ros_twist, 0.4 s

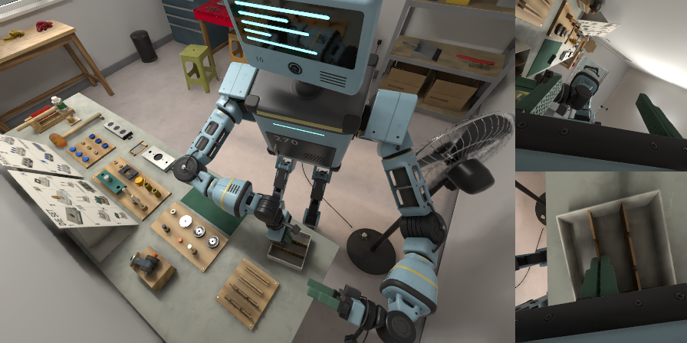R 385 59 35, 0 39 -92, 100 0 0, 2. L 553 173 207, -6 -100 2, 37 0 93, 110. Base. Camera 701 126 902, -53 -28 -80, -39 92 -7

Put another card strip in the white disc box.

right_twist: {linear: {x: 0.000, y: 0.000, z: 0.000}, angular: {x: 0.00, y: 0.00, z: -0.02}}
right_gripper: {position: 0.020}
left_twist: {linear: {x: 0.000, y: 0.000, z: 0.000}, angular: {x: 0.00, y: 0.00, z: 0.00}}
left_gripper: {position: 0.110}
cmd_vel: {linear: {x: 0.000, y: 0.000}, angular: {z: 0.000}}
